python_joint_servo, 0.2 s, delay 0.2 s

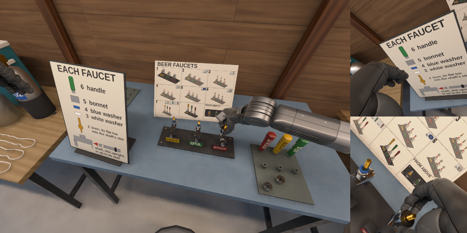R joints 57 68 -68 121 45 -67 59, 439 -288 128, -1 0 -100, 100 -3 -1, 20, tips 16 30 124, 24 66 125, 6 65 124, -10 42 56, -22 42 51. L joints 88 61 -36 127 86 -115 57, 340 270 423, 0 0 -100, -100 0 0, 96, tips 15 12 123, 21 -106 124, 4 -106 125, -13 -107 122, -28 -104 102. Torso joints 385. Base. Head -9 45. Camera 70 -13 619, 69 -11 -71, -16 -99 0
right.servo_j([0.989, 1.195, -1.179, 2.114, 0.780, -1.176, 1.033])
right.gripper.move(0.020)
right.move_thumb(0.016, 0.030, 0.124)
right.move_index(0.024, 0.066, 0.125)
right.move_middle(0.006, 0.065, 0.124)
right.move_ring(-0.010, 0.042, 0.056)
right.move_little(-0.022, 0.042, 0.051)
left.servo_j([1.538, 1.067, -0.634, 2.223, 1.507, -2.006, 0.996])
left.gripper.move(0.096)
left.move_thumb(0.015, 0.012, 0.123)
left.move_index(0.021, -0.106, 0.124)
left.move_middle(0.004, -0.106, 0.125)
left.move_ring(-0.013, -0.107, 0.122)
left.move_little(-0.028, -0.104, 0.102)
torso.move(0.385)
base.move(0.000, 0.000, 0.000)
head.move(-0.163, 0.794)

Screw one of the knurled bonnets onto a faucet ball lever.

right.servo_j([0.981, 1.022, -1.149, 2.109, 0.628, -1.632, 1.539])
right.gripper.move(0.007)
right.move_thumb(0.016, 0.033, 0.124)
right.move_index(0.024, 0.065, 0.125)
right.move_ring(-0.011, 0.043, 0.056)
right.move_little(-0.021, 0.041, 0.052)
left.servo_j([1.539, 1.065, -0.634, 2.224, 1.507, -2.007, 0.998])
